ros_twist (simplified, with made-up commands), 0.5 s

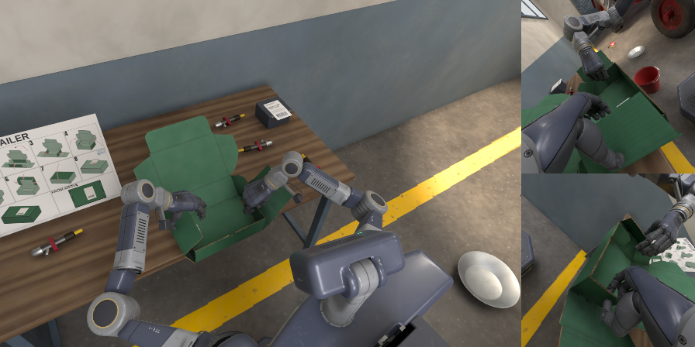R 495 -164 42, 17 -1 -99, 12 99 1, 0, tips 18 36 106, 20 50 107, 6 45 63, -10 42 56, -22 42 51. L 544 53 97, -1 -7 -100, 12 99 -7, 74, tips 13 5 122, 21 -84 126, 4 -84 125, -12 -84 122, -27 -86 109. Base. Camera -49 333 1085, 48 -45 -75, -60 -79 9

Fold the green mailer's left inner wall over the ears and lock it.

right_twist: {linear: {x: -0.001, y: 0.001, z: 0.001}, angular: {x: 0.00, y: 0.00, z: 0.00}}
right_gripper: {position: 0.000}
right_thumb: {thumb_x: 0.000, thumb_y: 0.000, thumb_z: 0.000}
right_index: {index_x: 0.000, index_y: 0.000, index_z: 0.000}
right_middle: {middle_x: 0.000, middle_y: 0.000, middle_z: 0.000}
right_ring: {ring_x: 0.000, ring_y: 0.000, ring_z: 0.000}
right_little: {little_x: 0.000, little_y: 0.000, little_z: 0.000}
left_twist: {linear: {x: 0.001, y: 0.008, z: -0.030}, angular: {x: -0.20, y: 0.03, z: 0.03}}
left_gripper: {position: 0.055}
left_thumb: {thumb_x: 0.004, thumb_y: -0.025, thumb_z: 0.002}
left_index: {index_x: 0.000, index_y: 0.000, index_z: 0.000}
left_middle: {middle_x: 0.000, middle_y: 0.000, middle_z: 0.000}
left_ring: {ring_x: 0.000, ring_y: 0.000, ring_z: 0.000}
left_little: {little_x: 0.000, little_y: 0.000, little_z: 0.000}
cmd_vel: {linear: {x: 0.000, y: 0.000}, angular: {z: 0.002}}
